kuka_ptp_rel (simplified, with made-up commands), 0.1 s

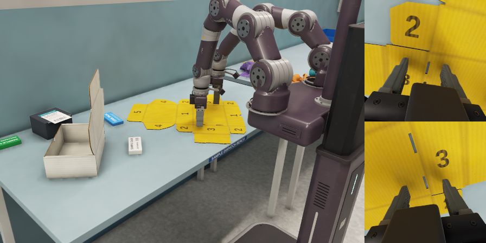R joints -10 43 29 70 0 38 -29, 517 -109 39, 0 0 -100, 64 -77 0, 65. L joints -11 35 27 102 1 16 55, 414 121 27, 0 0 -100, 70 -71 1, 64. Torso joints 701. Base. Camera -444 1059 601, 65 -63 -42, -69 -73 3

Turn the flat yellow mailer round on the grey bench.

R: PTP_REL {A1 -0.23, A2 1.24, A3 -0.15, A4 -1.04, A5 0.00, A6 -0.09, A7 0.22}
L: PTP_REL {A1 -0.01, A2 0.31, A3 0.23, A4 -0.04, A5 -0.04, A6 -0.53, A7 0.04}
